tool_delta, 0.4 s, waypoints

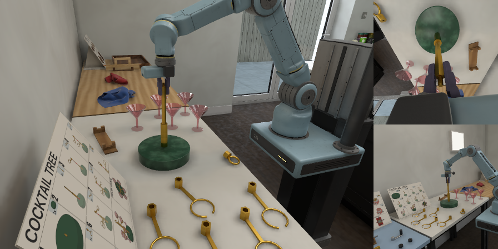R -65 262 811, 0 100 -1, -90 0 -43, 14. Camera 524, 1 43 90, 100 -3 0

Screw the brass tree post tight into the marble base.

R504501500500500569486
